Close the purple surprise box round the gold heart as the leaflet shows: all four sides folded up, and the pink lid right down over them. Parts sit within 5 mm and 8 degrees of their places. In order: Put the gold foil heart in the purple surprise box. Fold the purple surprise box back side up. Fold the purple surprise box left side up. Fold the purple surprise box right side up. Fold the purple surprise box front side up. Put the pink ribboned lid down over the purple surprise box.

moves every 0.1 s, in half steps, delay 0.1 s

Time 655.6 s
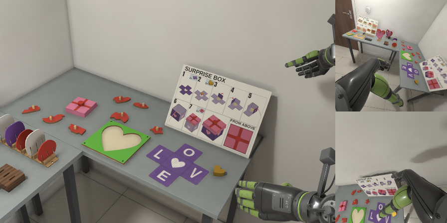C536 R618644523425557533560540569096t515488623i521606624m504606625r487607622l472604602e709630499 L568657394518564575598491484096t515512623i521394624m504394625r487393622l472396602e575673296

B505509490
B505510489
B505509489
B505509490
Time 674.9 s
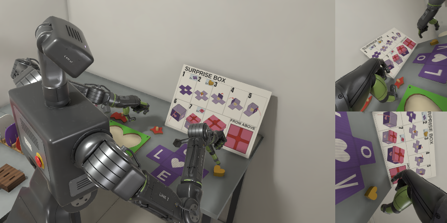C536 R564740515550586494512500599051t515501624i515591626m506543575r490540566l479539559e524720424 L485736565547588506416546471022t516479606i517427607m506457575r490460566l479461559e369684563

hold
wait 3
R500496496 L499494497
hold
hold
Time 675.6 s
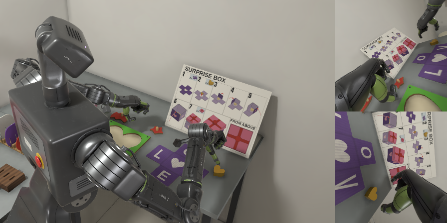C536 R564740515550586494512500599051t515501624i515591626m506543575r490540566l479539559e525720424 L485735565547588505416546471022t516479606i517427607m506457575r490460566l479461559e369684563

hold
R500530491499500502500t500505500i500497499
R501560487
R502566485t500503501i500501500
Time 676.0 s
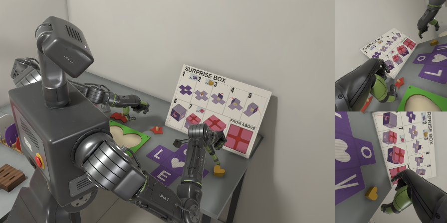C536 R564742514550587494512500599049t515503624i515590626m506543575r490540566l479539559e524721423 L485735565547588506416546471022t516479606i517427607m506457575r490460566l479461559e369683563

R500556488t500501500i500499500
R499546493
R499534497
R498522499
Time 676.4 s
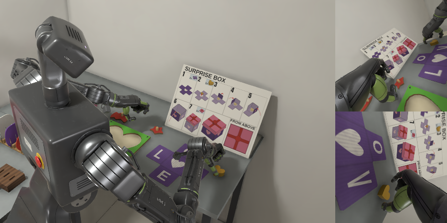C536 R564755512549587493512500599045t516506624i515588625m506543575r490540566l479539559e521724420 L485735565547588506416546471022t516479606i517427607m506457575r490460566l479461559e369684563

R498508499
R499500497
R499500497
hold
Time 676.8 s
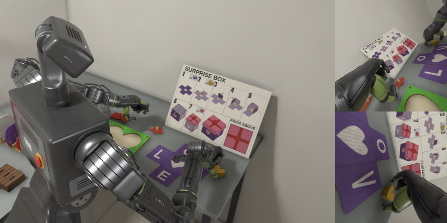C536 R564758513549587493512500599044t516506624i515588625m506543575r490540566l479539559e520725419 L485735565547588506416546471022t516479606i517427607m506457575r490460566l479461559e369683563

hold
hold
R500498496502500501500t500513500i500487500
R500500496
Rt500511500i500488500
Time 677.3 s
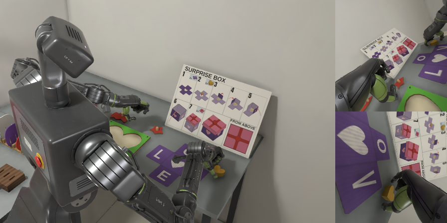C536 R564758512549587494512500599034t515513624i515580625m506543575r490540566l479539559e520725419 L485735565547588506416546471022t516479606i517427607m506457575r490460566l479461559e369684563

Rt500508500i500496500
Rt500497500i500501500
Rt500501500i500495500m500500499r500500499
Rt500506499i501490499m500500497r500500497l500500498
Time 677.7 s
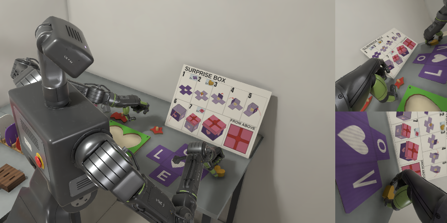C536 R564759512549587494512500599027t515517624i515576625m506543575r490540566l479539559e520725419 L485735565547588506416546471022t516479606i517427607m506457575r490460566l479461559e369684563

Rt500513498i501486497
Rt501512498m500500497r500500497l501500497
Rt501508499i501493499m500500497r500500497
Rt500499501i500502502m500500497r500500497l501500498
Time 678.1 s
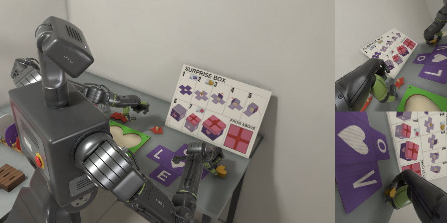C536 R564759512549587494512500599008t516529623i516562623m507543571r491540563l479539556e520725419 L485735565547588506416546471022t516479606i517427607m506457575r490460566l479461559e369684563

Ri499505502m500500497r500500497l500500498
R499496497t499489502i498513502m500500505r499501504l499501504
R499484497t499479501i499523501l499501504
R501470498500498500500t500478500i500522500
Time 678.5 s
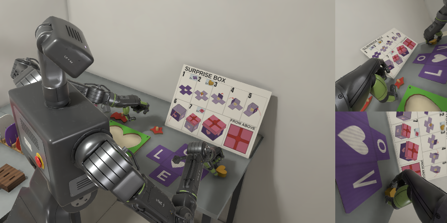C536 R564758512549587494512500599020t515522625i515571626m507543571r490540563l479540557e520725419 L485735565547588506416546471022t516479606i517427607m506457575r490460566l479461559e369684563

R501464498500496500500r500500502l500500501
R502468497500494500500
R505474496500492500500t500498500
R509478496500488500500l501499501
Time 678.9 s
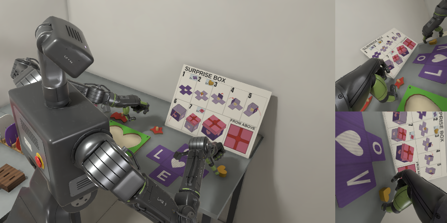C536 R564752512549587496509500600047t515504624i515589625m507543574r490540566l478540559e522723419 L485735565547588506416546471022t516479606i517427607m506457575r490460566l479461559e369684563

R512488495500484500500
R512496495500482500500
R512502495502480501500
R513506493502480501500
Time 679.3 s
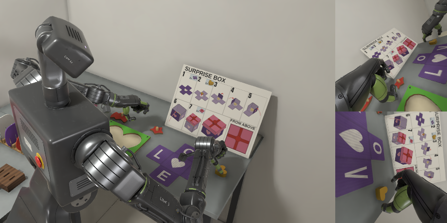C536 R566750512550587501497500600048t515503624i515590625m507543574r490540566l479539560e525721417 L485735565547588506416546471022t516479606i517427607m506457575r490460566l479461559e369684563

R510512494500480500500
R509518496500484500500
R507520495500488500500
R505522496500492500500
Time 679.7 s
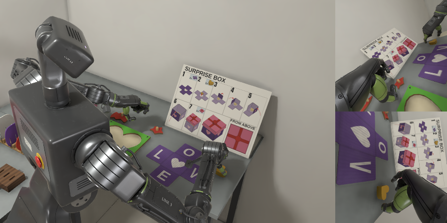C536 R569753512549587508484500599048t515503624i515590625m507543574r490540566l479539560e528718414 L485735565547588506416546471022t516479606i517427607m506457575r490460566l479461559e369683563

R502522497
R499520497
R499512497
R498506499
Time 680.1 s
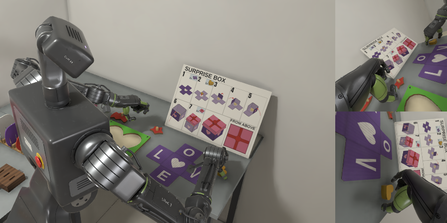C536 R569758512549587509482500598048t515503624i515590625m507543574r490540566l479539560e528719413 L485735565547588506416546471022t516479606i517427607m506457575r490460566l479461559e369683563

hold
R499500497
hold
hold
hold
